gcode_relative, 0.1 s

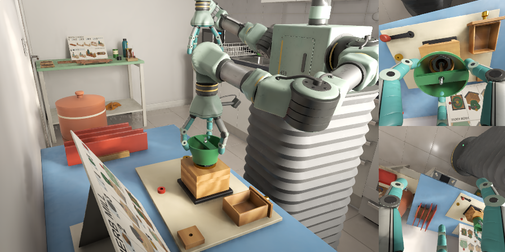R 314 -323 376, 0 0 -100, 0 100 0, 142, tips 0 -82 147, 71 41 147, -71 41 147. L 489 117 164, 0 0 -100, -43 90 0, 96, tips 0 57 147, 49 -28 147, -48 -27 147. Base. Camera 794 777 513, -33 -86 -38, -93 36 0

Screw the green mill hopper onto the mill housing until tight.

T2 G91 G1 X-0.2 Y0.5 Z-0.2 A0.0 B0.0 C0.0 S80.7
